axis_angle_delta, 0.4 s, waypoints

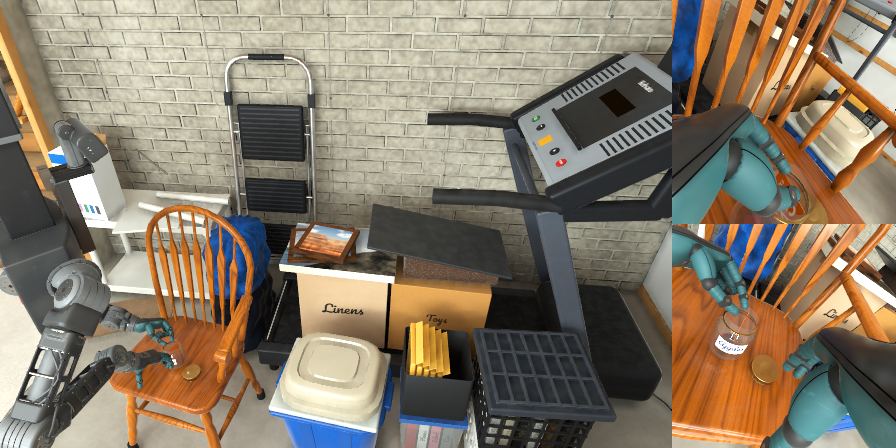R 137 -127 615, 0 0 -100, 96 29 0, 91, tips 15 -7 125, 21 100 126, 4 100 125, -13 101 122. L 238 30 571, 14 -89 -44, -98 -18 5, 6, tips 15 -31 124, 16 -62 125, 7 -44 71, -10 -40 65. Base. Camera 40 -1327 1931, 49 66 -57, 79 -61 -2

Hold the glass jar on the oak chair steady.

right gripper: 9.2; thumb: 0.1 -0.1 0.0; index: 0.0 0.1 0.0; middle: 0.0 0.0 0.0; ring: 0.0 0.0 0.0
left position: -0.5 3.6 3.0; rotation: 0.18 -0.98 0.06 0.1; gripper: 0.6; thumb: 0.0 0.0 0.0; index: 0.0 0.0 0.0; middle: 0.0 0.0 0.3; ring: 0.0 0.0 0.0
base: 0.0 0.0 0.0
